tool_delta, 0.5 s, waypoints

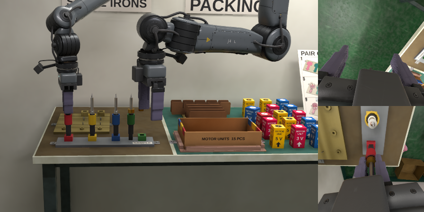R -284 409 1401, -1 100 0, 30 0 -95, 21. L -14 322 1113, 0 100 0, -33 0 94, 94. Base. Camera 528, 1 27 96, 100 -3 0

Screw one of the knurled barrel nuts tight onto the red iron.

R500500499500500619493 L500500500 B500500500
